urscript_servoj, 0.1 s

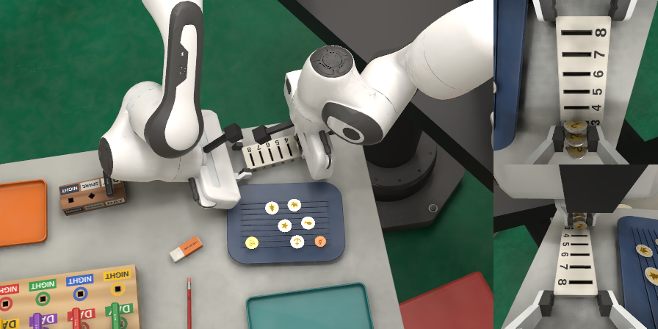R joints 17 55 11 79 34 88 39, 538 24 22, -76 38 -53, 44 90 0, 49. L joints -19 20 48 146 -52 18 49, 430 86 36, 14 -7 -99, -45 -90 0, 25. Camera 938 588 1465, -25 -34 -90, -75 66 -4
servoj([0.3032, 0.9517, 0.1974, 1.3848, 0.5954, 1.5354, 0.6773]) # right
rq_move(98) # right
servoj([-0.3390, 0.3409, 0.8394, 2.5521, -0.9108, 0.3174, 0.8563]) # left
rq_move(176) # left

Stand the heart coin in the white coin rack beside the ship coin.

servoj([0.3039, 0.9514, 0.1972, 1.3868, 0.5948, 1.5322, 0.6762]) # right
rq_move(123) # right
servoj([-0.3747, 0.3781, 0.9046, 2.5167, -0.7666, 0.4374, 0.7376]) # left
rq_move(145) # left
